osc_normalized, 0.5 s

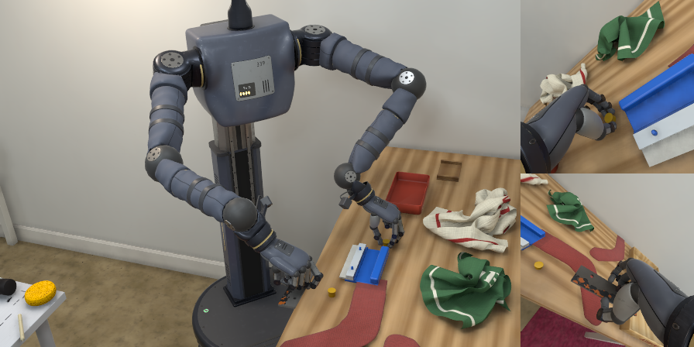R 720 -159 144, 5 5 -100, 69 72 8, 20, tips 16 22 107, 17 70 109, 6 45 63, -10 43 56, -22 42 51. L 510 214 16, 5 5 -100, -70 -71 -7, 13, tips 15 -30 125, 24 -58 126, 7 -59 126, -10 -40 66, -21 -39 60. Camera 1695 -594 1025, -82 31 -48, 39 92 -7

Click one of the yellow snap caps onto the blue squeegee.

[0.000, 0.000, 0.000, 0.000, 0.000, 0.000, 0.89, 0.000, 0.000, 0.000, 0.000, 0.000, 0.000, 0.000, 0.000, 0.000, 0.000, 0.000, 0.000, 0.000, 0.000, 0.000, 0.003, -0.110, 0.167, 0.000, 0.000, 0.000, 1.00, 0.012, -0.070, -0.025, -0.006, 0.030, -0.013, -0.004, 0.038, -0.016, 0.001, 0.001, -0.035, 0.005, -0.004, -0.030]
